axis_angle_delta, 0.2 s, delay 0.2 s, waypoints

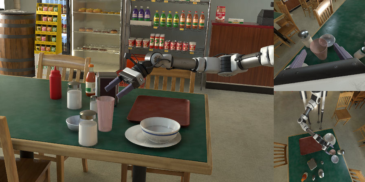R 922 36 850, 64 56 -53, 66 -75 0, 92. Camera 636 1314 1258, 14 -95 -29, -99 -16 5

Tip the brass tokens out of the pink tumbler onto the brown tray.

position: 2.9 2.9 -6.0; rotation: -0.21 0.62 -0.76 0.4; gripper: 7.5
